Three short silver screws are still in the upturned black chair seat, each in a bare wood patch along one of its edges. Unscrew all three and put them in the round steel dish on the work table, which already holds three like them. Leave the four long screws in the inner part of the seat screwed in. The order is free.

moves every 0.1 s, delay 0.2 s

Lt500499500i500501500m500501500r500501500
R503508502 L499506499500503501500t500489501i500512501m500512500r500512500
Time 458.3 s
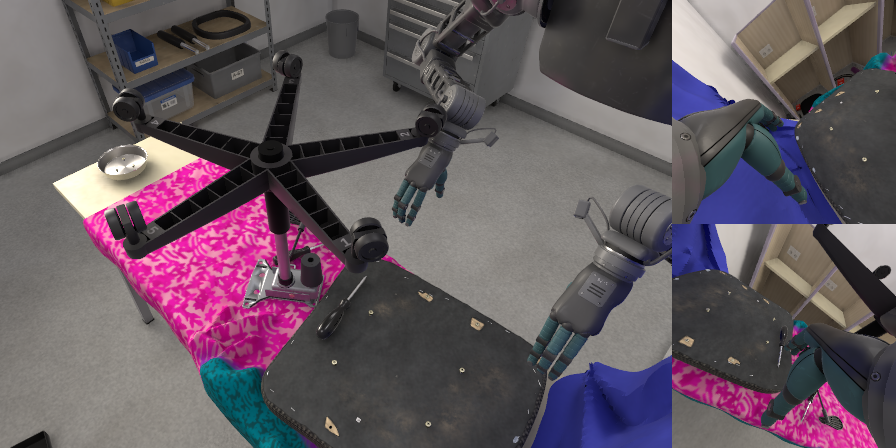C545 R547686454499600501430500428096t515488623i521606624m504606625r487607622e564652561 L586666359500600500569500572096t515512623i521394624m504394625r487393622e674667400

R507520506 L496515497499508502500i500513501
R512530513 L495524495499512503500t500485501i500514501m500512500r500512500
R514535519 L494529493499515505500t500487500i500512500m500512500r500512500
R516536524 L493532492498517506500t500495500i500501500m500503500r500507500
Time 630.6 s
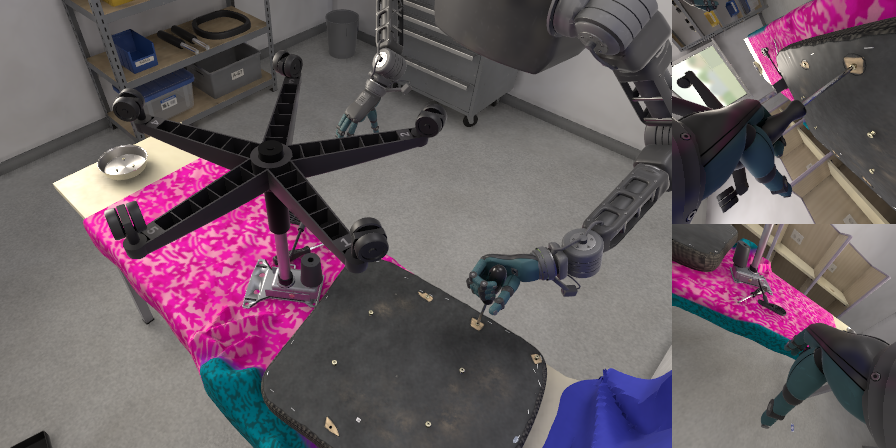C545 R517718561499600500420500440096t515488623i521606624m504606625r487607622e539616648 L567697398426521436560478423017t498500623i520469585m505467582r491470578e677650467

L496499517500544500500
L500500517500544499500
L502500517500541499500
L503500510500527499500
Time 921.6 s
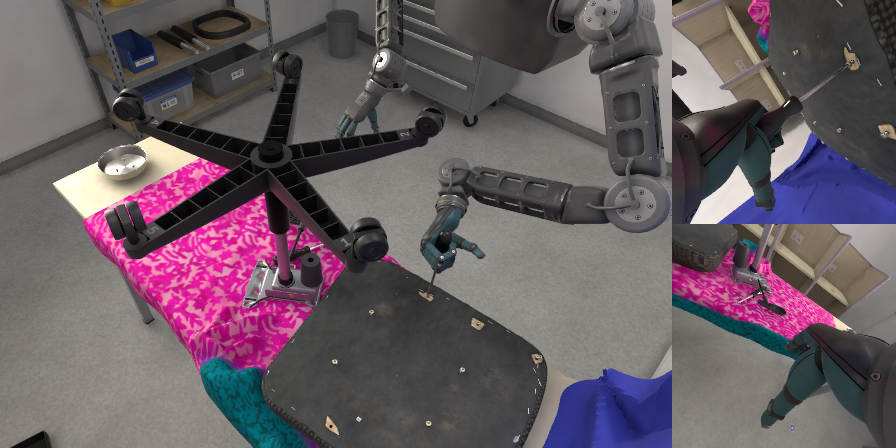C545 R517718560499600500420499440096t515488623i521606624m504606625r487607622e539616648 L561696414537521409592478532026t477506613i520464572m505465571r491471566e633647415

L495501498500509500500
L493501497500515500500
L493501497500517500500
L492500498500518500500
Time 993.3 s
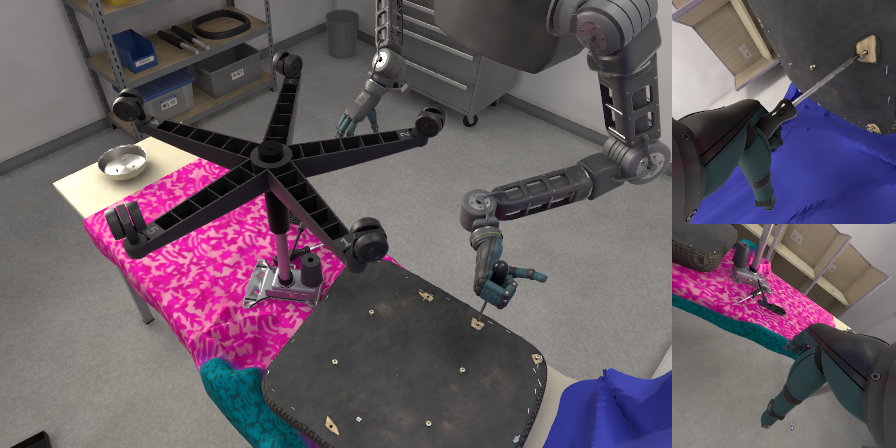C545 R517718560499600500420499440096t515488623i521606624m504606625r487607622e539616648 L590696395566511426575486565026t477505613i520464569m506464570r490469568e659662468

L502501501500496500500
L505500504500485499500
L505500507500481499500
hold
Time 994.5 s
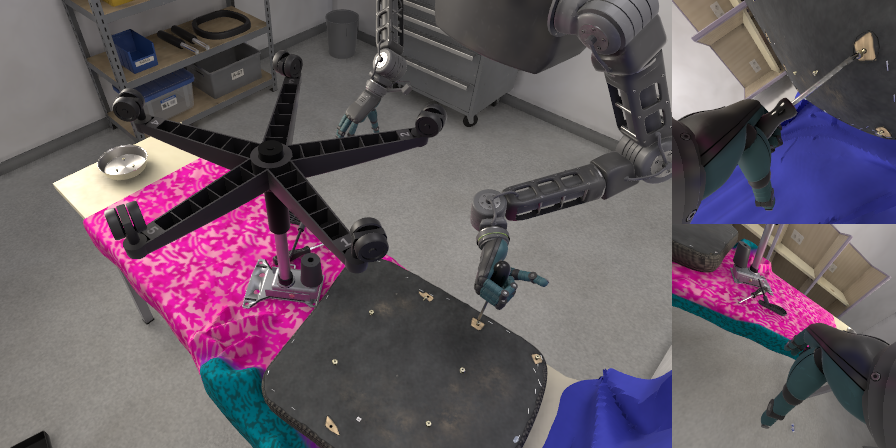C545 R517718560499600500420500440096t515488623i521606624m504606625r487607622e539616648 L590696394561511422579486560026t477505613i520464569m506464570r490469568e664659465

L500500500499504500500
L498501498499515500500
L495501496500519500500
L495501498
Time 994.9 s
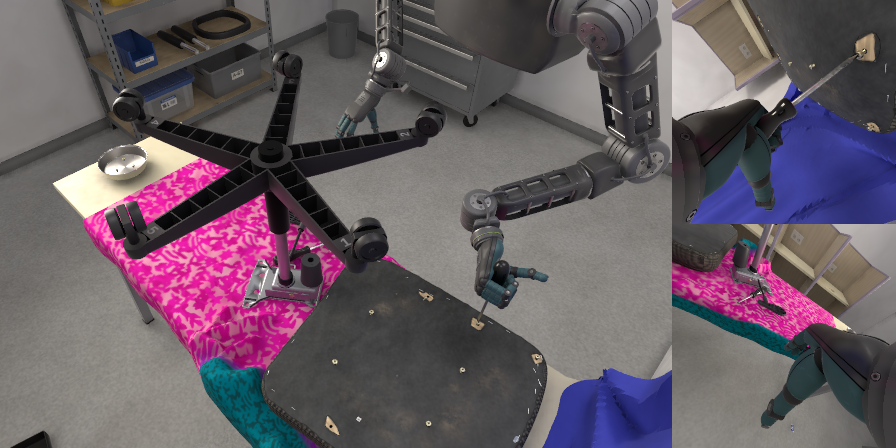C545 R517718560499600500420499440096t515488623i521606624m504606625r487607622e539616648 L591696395566510426575486565026t477505613i520464569m506464570r490469568e659662469

L500501502500496500500
L501500504500489499500
L500500502
L501500499
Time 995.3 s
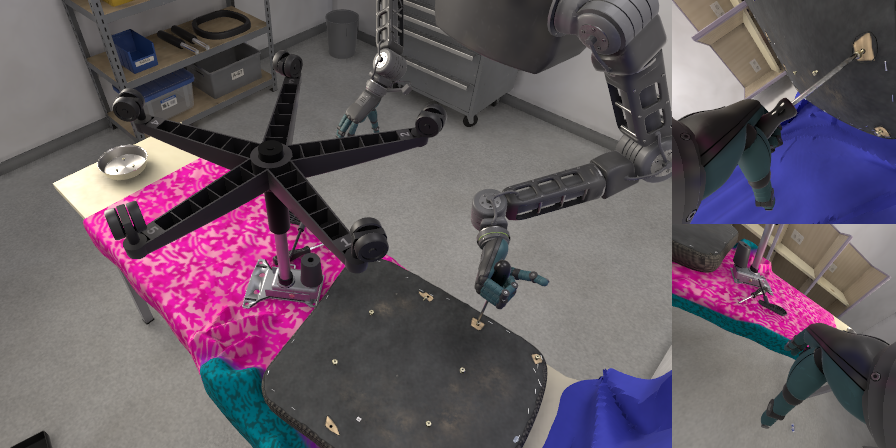C545 R517718560499600500420500440096t515488623i521606624m504606625r487607622e539616648 L590696394561511421579486559026t477505613i520464569m506464570r490469568e664659466

hold
L500501500
hold
hold
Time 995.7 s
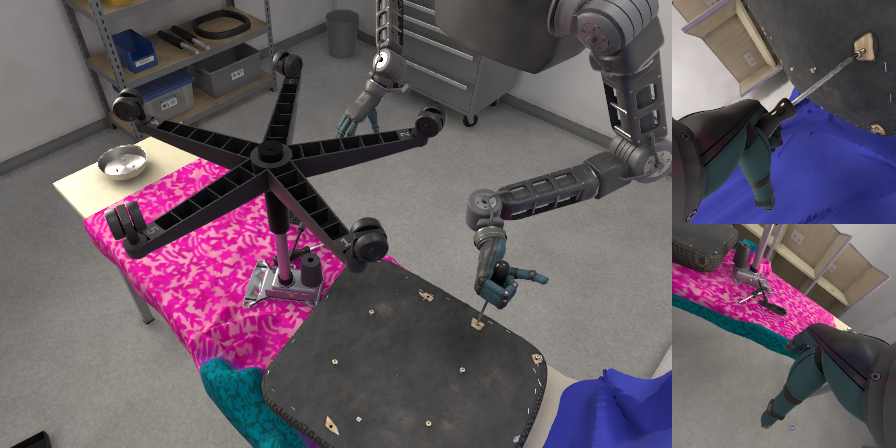C545 R517718560499600500420500440096t515488623i521606624m504606625r487607622e539616648 L590696394563510423577486562026t477505613i520464569m506464570r490469568e661661467

L500499500
hold
L500498500
hold
hold
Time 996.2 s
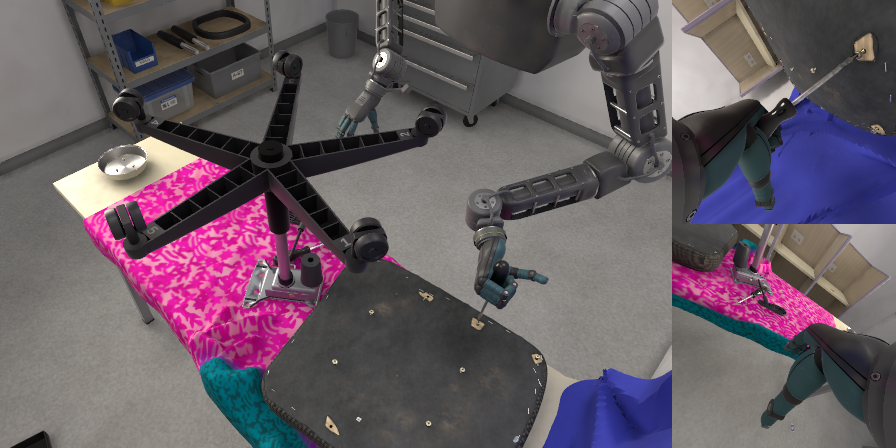C545 R517718560499600500420500440096t515488623i521606624m504606625r487607622e539616648 L590696395563510423577486562026t477505613i520464569m506464570r490469568e661661467

L500500500
hold
hold
L500500499
L501500498
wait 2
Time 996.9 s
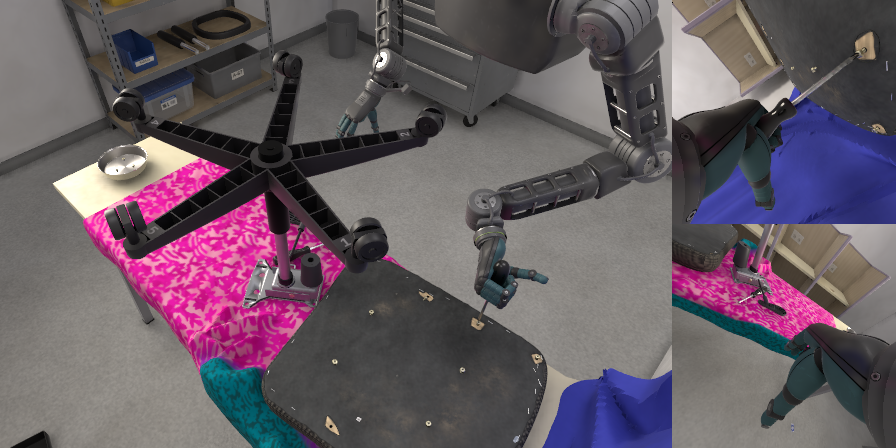C545 R517718560499600500420500440096t515488623i521606624m504606625r487607622e539616648 L590695394563510423577486562026t477505613i520464569m506464570r490469568e661661467

hold
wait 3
L500502500
hold
L499502500
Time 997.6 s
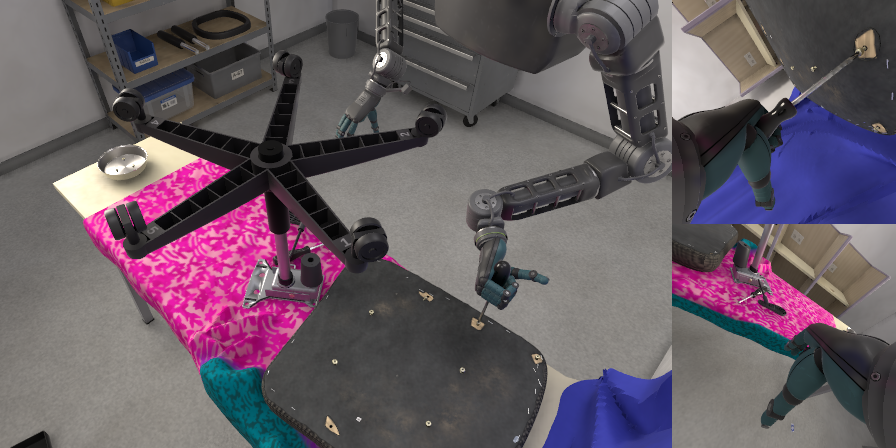C545 R517718560499600500420500440096t515488623i521606624m504606625r487607622e539616648 L590695394563510423577486562026t477505613i520464569m506464570r490469568e661661467

L500503501
L500502501
hold
L500501501
hold
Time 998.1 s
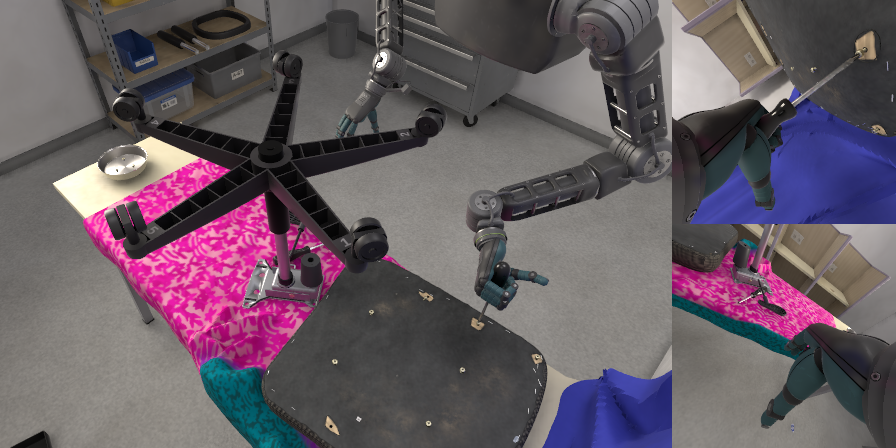C545 R517718560499600500420499440096t515488623i521606624m504606625r487607622e539616648 L590696394563511423577486562026t477505613i520464569m505464570r490469568e661661467

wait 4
L500502500
hold
L500503501
L501502501499502500500
L499502500499507500500
